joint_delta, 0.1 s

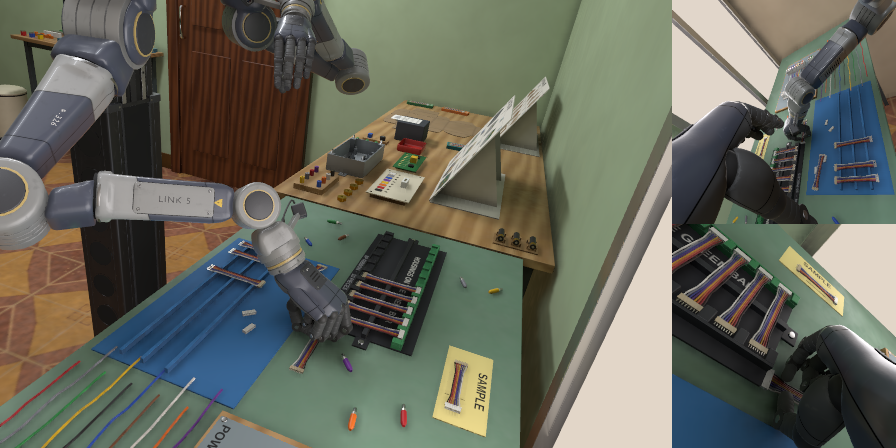R joints 76 50 -109 104 19 -57 48, 468 -243 -4, 2 -1 -100, 100 -3 2, 2, tips 13 34 107, 19 59 108, 7 45 63, -10 43 56, -22 42 51. L joints 46 75 -43 144 96 -84 27, 248 38 319, 10 -24 -97, -37 89 -26, 96, tips 15 12 123, 21 -106 124, 4 -106 125, -13 -107 122, -28 -104 102. Torso joints 582. Base. Camera 634 -814 490, -25 87 -44, 94 33 12

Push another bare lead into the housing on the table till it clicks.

R485488499501490492509498t507521487i504481487m500500500r500500500l500500500 L504496502499503499495500 B500500500
